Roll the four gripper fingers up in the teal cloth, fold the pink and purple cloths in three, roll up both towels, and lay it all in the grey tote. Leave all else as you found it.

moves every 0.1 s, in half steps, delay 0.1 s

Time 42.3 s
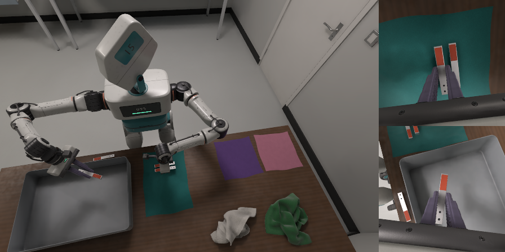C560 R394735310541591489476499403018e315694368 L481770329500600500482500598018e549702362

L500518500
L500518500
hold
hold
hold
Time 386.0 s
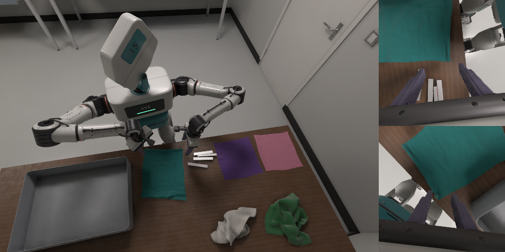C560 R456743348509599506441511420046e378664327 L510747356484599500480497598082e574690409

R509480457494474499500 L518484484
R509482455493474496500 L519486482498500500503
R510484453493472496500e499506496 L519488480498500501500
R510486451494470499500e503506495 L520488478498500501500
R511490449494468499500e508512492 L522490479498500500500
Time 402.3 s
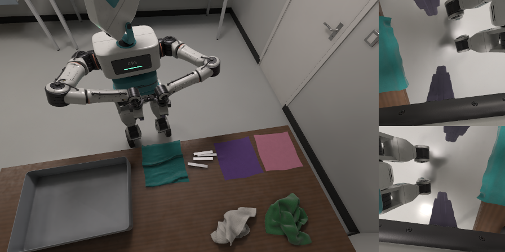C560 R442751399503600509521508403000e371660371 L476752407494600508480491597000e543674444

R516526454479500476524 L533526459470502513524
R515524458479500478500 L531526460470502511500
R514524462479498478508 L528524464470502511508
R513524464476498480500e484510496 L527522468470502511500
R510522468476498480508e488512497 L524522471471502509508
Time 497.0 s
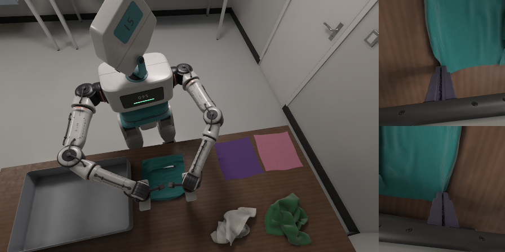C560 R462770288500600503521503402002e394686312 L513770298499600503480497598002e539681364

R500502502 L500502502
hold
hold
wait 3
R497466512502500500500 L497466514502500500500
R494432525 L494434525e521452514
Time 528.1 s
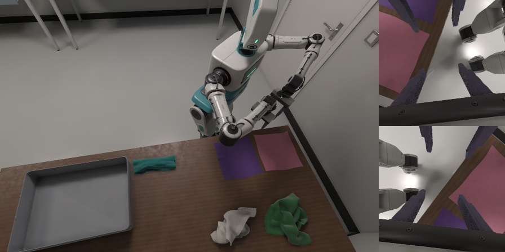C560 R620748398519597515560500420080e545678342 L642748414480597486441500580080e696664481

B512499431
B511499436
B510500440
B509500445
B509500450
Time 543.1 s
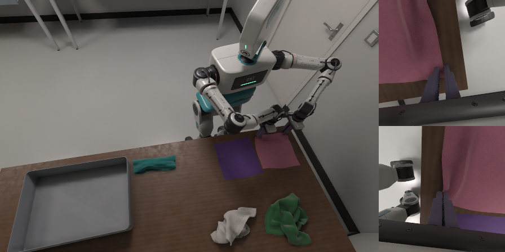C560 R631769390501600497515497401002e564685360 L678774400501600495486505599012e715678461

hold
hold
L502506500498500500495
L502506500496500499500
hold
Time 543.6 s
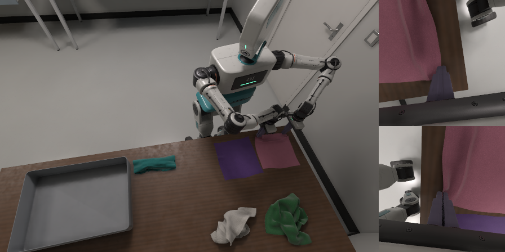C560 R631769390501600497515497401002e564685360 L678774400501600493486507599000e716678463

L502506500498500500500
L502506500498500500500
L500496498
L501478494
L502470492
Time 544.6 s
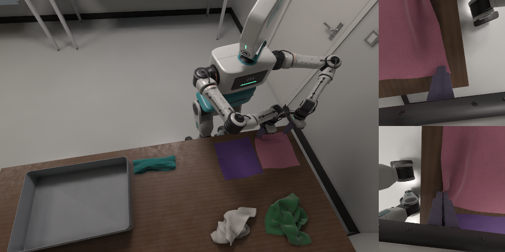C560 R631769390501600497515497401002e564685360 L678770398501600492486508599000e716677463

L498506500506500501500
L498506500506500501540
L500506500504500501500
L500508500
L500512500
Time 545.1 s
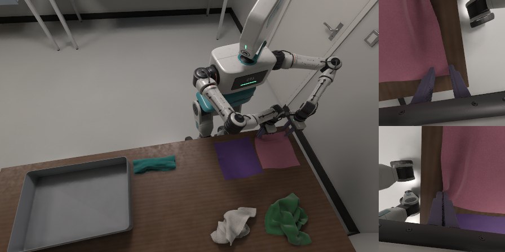C560 R631769390501600497515497401002e564685360 L678771398500600496486504599040e715677461

L500514500
L500514500
L500512500
hold
L500506500
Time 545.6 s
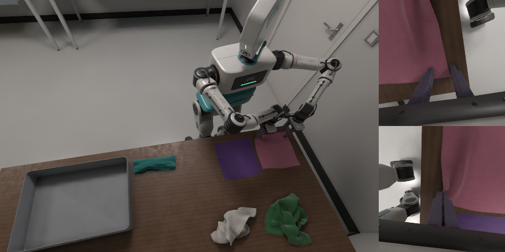C560 R631769390501600497515497401002e564685360 L678774398500600496486504599040e715678460

L500506500500500500494
hold
hold
hold
hold
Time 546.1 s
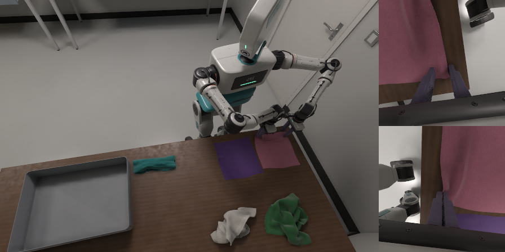C560 R631769390501600497515497401002e564685360 L678774399500600497486503599034e715678459

hold
L500506498500500500495
hold
L500506498498500500496
hold
L500506502500500500495
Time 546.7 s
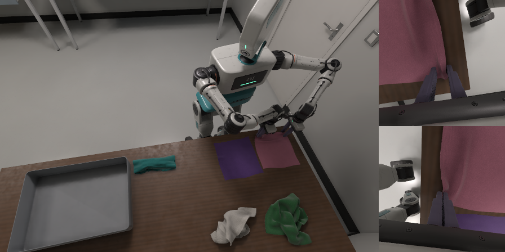C560 R631769390501600497515497401002e564685360 L678774398501600496486504599025e715678459

hold
L500506500500500502495
hold
L500506500500500500500
hold
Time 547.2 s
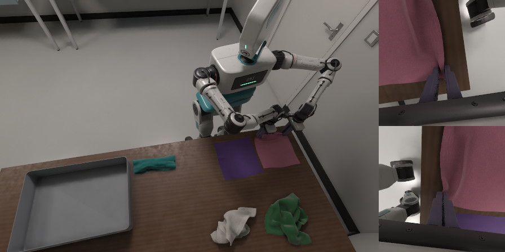C560 R631769390501600497515497401002e564685360 L678774398500600496486504599015e715678460

hold
L500506502500500500493
hold
hold
hold
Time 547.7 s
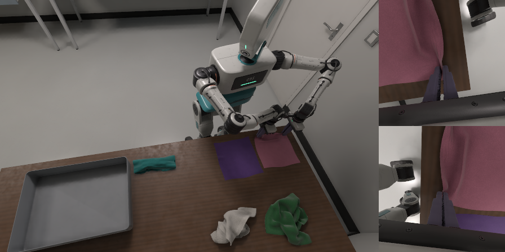C560 R631769390501600497515497401002e564685360 L678774398501600495486505599007e715678460

L500506502501500502495
hold
L500506502500500500500
Le498494493
hold
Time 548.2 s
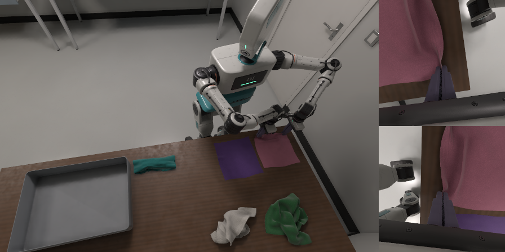C560 R631769390501600497515497401002e564685360 L678774398501600495486505599002e715678460

hold
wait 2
L500494498
L501476494502500500500
L502472492502500500500
L501484496
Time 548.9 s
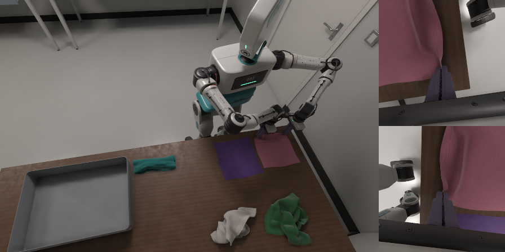C560 R631770390501600497515497401002e564685360 L678771397501600496486504599002e715676460

hold
hold
hold
R495484486504498501500 L500484492506498501500
R490470473510496502500 L500470485510496502500
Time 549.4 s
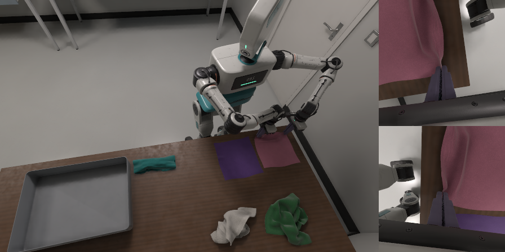C560 R631768389501600498515498401002e564685360 L678768397500600498485502599002e715675459

R490472467514498503500 L499470479514496501500
R494482466516498504500 L502480476516496502500
R499490465518498502500 L505488470518498502500
R502496461520500503500 L508496467522500503500
R503498462522500503500 L510498461522500503500
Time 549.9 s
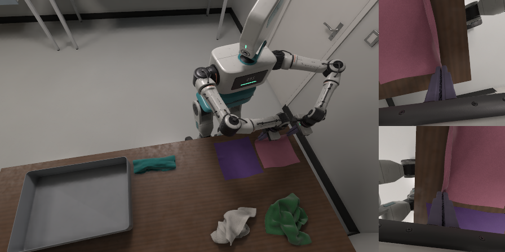C560 R630763379498599514517514402002e558686357 L679763389497599514483486598002e711673445

R503500462523500506500 L510500461522500503500
R502506466521500505500 L509506465520500503500
R502514469517500504500 L508512469518500501500
R503520472516500504500 L509518473518500501500
R503526472516500504500 L508526475516500502500e460520445
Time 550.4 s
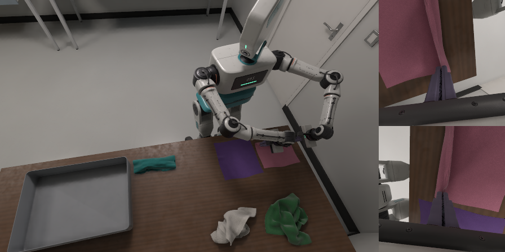C560 R631765370494594533516534407002e561693359 L681765380494594533484466593002e701678427

R502534474514500503500 L508534475514500501500e458528446
R502538476512500503500 L506536477512500501500
R500526485 L505524487
hold
R498502500498500501500 L502500499
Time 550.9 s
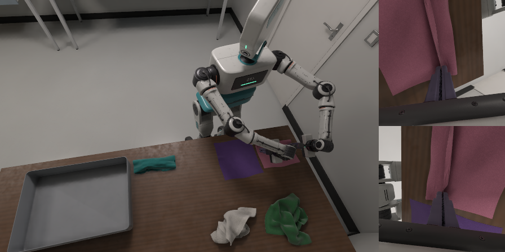C560 R631772366493590542516543411002e567698363 L682772376492591542485458589002e693684417

L502500499500500498500
hold
hold
hold
R498502500498500501506 L502500500500500500510
L502500500500500500506
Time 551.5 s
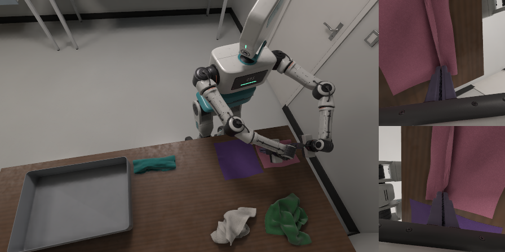C560 R631772366493590542515543411002e567698363 L682772375492591542485458589002e693684417

R498502500500500502510 L502498500500500500510
R498500500
R500498500498500500511 L502496499498500500500
R502498492494500499500 L502496492494500499500
R504498484490500498500 L502498484490500498500
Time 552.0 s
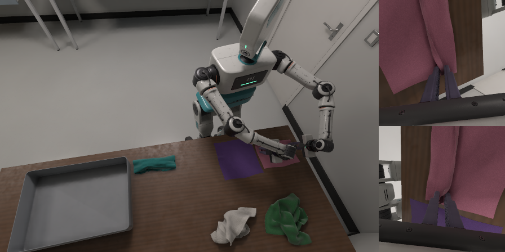C560 R631772365493591541515542410013e566697363 L682772375492591541484458590012e694683418

R506498477484500498500 L504500476484500496500
R505498470480500497506 L505498470480500497507
R505496470480500497500 L503496472482500498500
R503494472482500498505 L503494472482500498505
R505490472482500498500e494476492 L505490470482500498500
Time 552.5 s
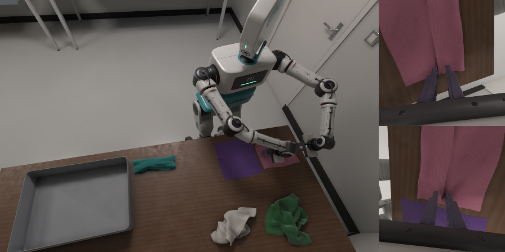C560 R633771358495596526516527405024e564694361 L683771368495596527483473595024e696681421

R506484468483500496507 L506484468482500498507e508480510
R507474463483500496500 L507474463483500496500
R511464455482500498507 L512462453481500495507
R515452450482500498500 L516452444482500498500
R517444449484500498500 L517444442484500498500
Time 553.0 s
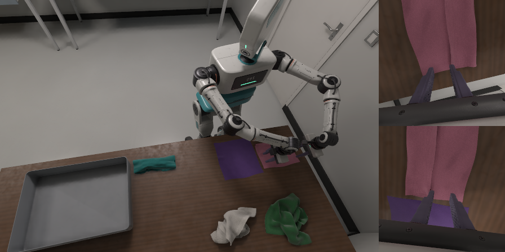C560 R635764348498600510517510402038e564686360 L686764358499600510483490598038e697676422

R510462468490500498500 L509462463490500499500
R502488490496500499500 L503488486496500499500
hold
hold
R499536498500498500500 L498536501500498500500
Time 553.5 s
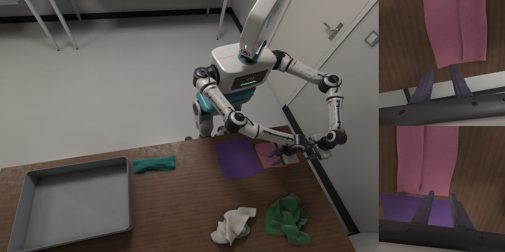C560 R637757342499600504517504401038e565683360 L688757351499600504483496598038e696674421

R497568495500496500500 L497568503500496500500e499528498
R497570495500496500500 L497572503e496528493
R497552495 L498552501500498500500
R499536498 L498536501
R500524500 L498524500
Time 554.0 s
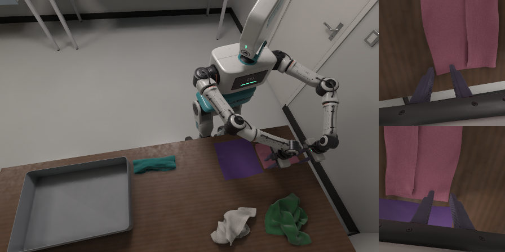C560 R636772341499600504519504402038e566692362 L687772352499600504481496598038e695681420

R500514500 L500514498
R500508500 L500508500
L500506500498500500503
R500504500 L500506500500500500503
L500506500502500500503
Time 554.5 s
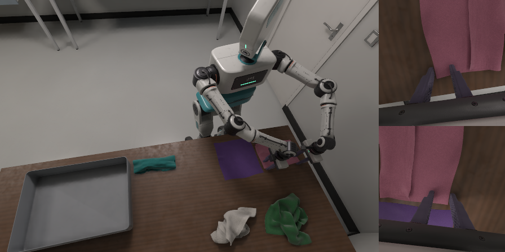C560 R636774341499600503519503402038e566693362 L687774352499600503481497598039e695682420

hold
hold
R500504500502498500496 L502506499500500500494
hold
hold
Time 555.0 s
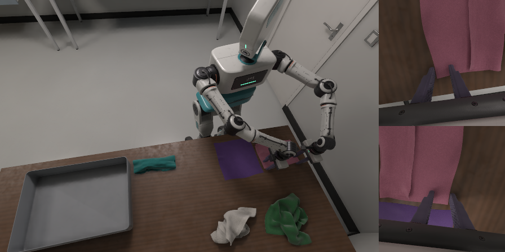C560 R636774341499600503520503402038e566693362 L687774351499600503481497598034e695682420

hold
hold
hold
R500504500500500500494 L500506500500500500494
hold
R500504500502500500495 L502506500502500500490
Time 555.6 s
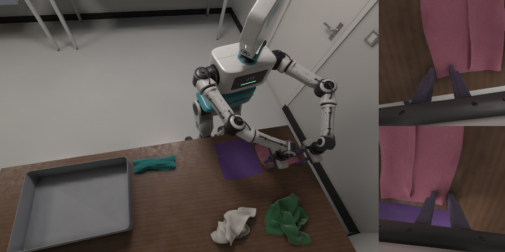C560 R636774341499600503520503402028e566693362 L687774351499600503480497598034e696682420

hold
R500504500502500500495 L500506500502500500494
hold
hold
R500504500500500500494 L500506500500500500495
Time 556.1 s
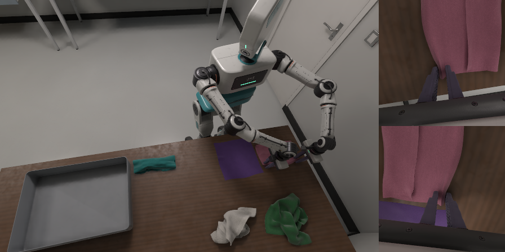C560 R636774341499600504520504402019e566693362 L687774351499600504480496598018e695683419

hold
hold
hold
R500504498500500500495 L500506500500500500494
hold
R500504498500500500503 L500506500500500500504
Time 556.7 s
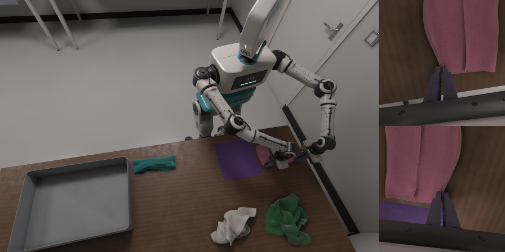C560 R636774341499600504520504402005e566693362 L687774351499600504480496598005e695682419

hold
hold
R500504498500500500495 L502506500502500500495
hold
R500504500
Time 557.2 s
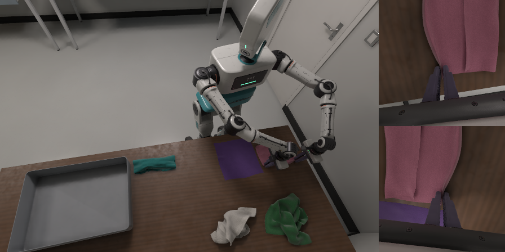C560 R636774341499600504520504402007e567693362 L687774351499600505480495598003e695683419

hold
L500506502
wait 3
R500500502 L501502502
R499484506 L500486506500500500500
R498470508498500500500e492474490 L499470510498500500500
R499474506 L498474508
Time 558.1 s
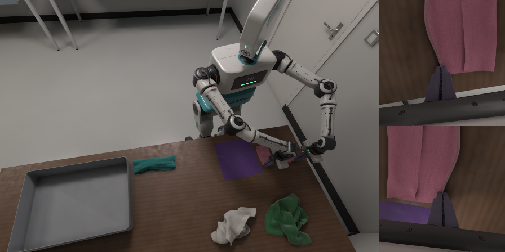C560 R636772342499600504520504402002e565690361 L687772352499600504480496598002e696681421

hold
hold
hold
hold
hold
hold
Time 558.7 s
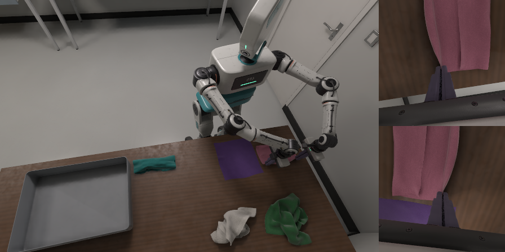C560 R636770342500600503520503402002e565689361 L687770353500600504480496598002e697680421

R496484509496502499500 L496484507496502501500
R491470520490502499500 L494470515490502499500e526470535
R489468526486502499500 L493468521486502497500e530466545
R490478531486502499500 L492478525484502496500e531472549
R490488532482502498500 L494488532482502498500
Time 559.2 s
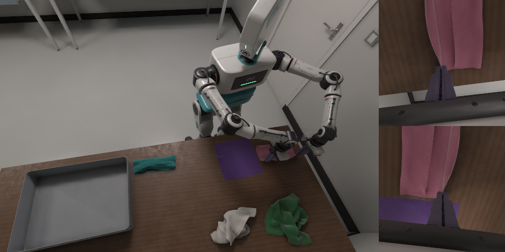C560 R634764348501600494518494402002e559683357 L685764357502600494482507598002e703674430

R491492537476502496500 L495492538478500497500
R492494539474500496500 L494496542474500496500
R492498539474500496500 L492498539472500495500
R493504537476500496500 L493504537476500496500
R494512533478500497500 L494510533478500497500
